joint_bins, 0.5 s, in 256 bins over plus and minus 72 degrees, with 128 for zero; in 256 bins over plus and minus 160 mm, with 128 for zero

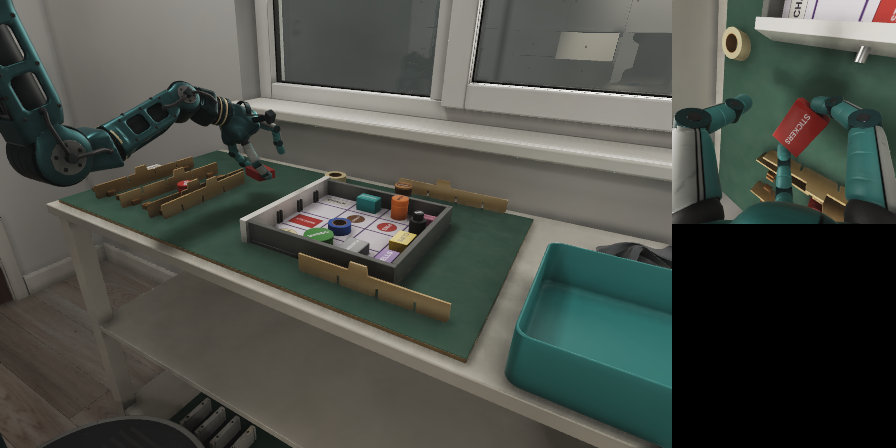R joints -3 5 101 -34 -41 -145, 575 -40 99, 50 -17 -85, -80 28 -53, 76, tips 0 -50 152, 38 22 153, -38 22 153. Torso joints 683. Base. Camera -162 -692 407, 77 47 -43, 53 -85 1

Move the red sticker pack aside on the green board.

129 128 120 123 135 134 106 128 128 128 128 128 128 128 128 128 128 128 128 128
